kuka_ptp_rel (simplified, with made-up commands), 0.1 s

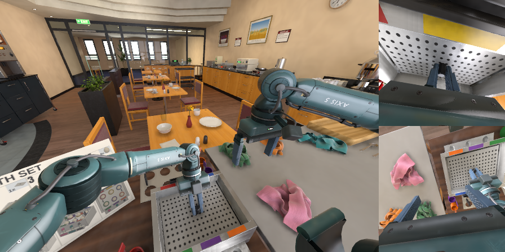R joints 122 76 -99 127 -70 104 54, 321 -305 318, -2 0 -100, 2 100 0, 110. L joints 83 -15 -107 58 -59 85 -113, 338 -138 100, -49 2 -87, -3 -100 -1, 17. Torso joints 429. Base. Camera 115 -30 583, 82 -29 -49, -33 -94 0

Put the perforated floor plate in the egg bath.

L: PTP_REL {A1 0.01, A2 -0.05, A3 0.03, A4 -0.10, A5 0.01, A6 0.06, A7 -0.03}
L: GRIP(9.3)
